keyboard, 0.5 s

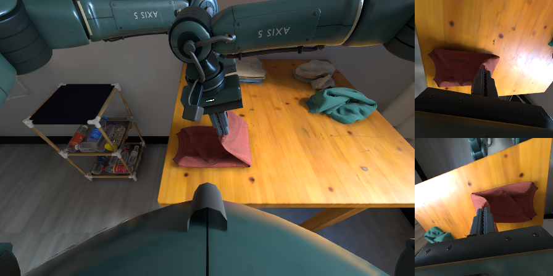R 35 297 277, 27 96 0, -96 27 4, 3. L 38 298 410, 27 96 -1, 96 -27 -3, 3. Base. Head 0 50. Camera 1202, 0 77 64, 100 0 0

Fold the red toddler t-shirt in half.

R> a61 f30 s1 l3 L> a61 f30 s2 l3
